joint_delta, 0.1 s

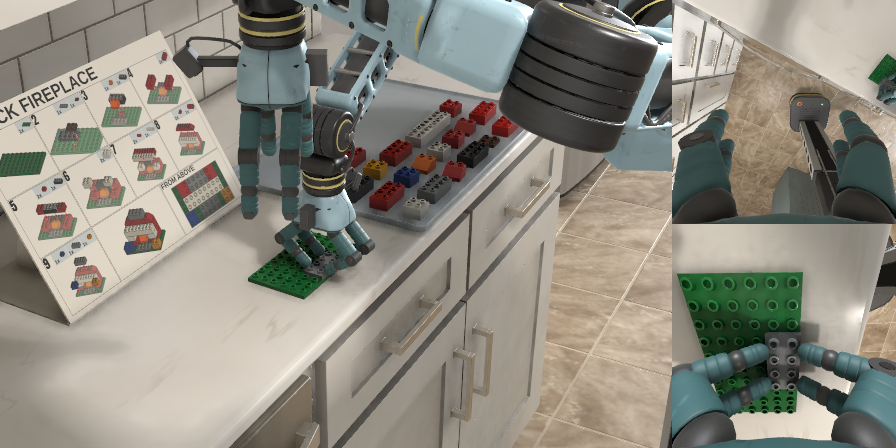R joints 73 30 -108 88 -106 63 92, 453 -118 917, 1 0 -100, -89 45 -1, 24, tips 19 -21 108, 19 20 108, -19 20 108, -19 -20 108. L joints 125 61 -109 103 109 -98 130, 453 291 1274, 0 0 -100, 0 -100 0, 112, tips 19 66 131, 19 -66 131, -19 -66 131, -19 66 131. Torso joints 873. Base. Camera 315 1206 1726, 8 -87 -48, -100 -8 -1

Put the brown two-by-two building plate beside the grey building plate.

R507506502512502507503501t500500500i500500500m500500500r500500500 B500500500
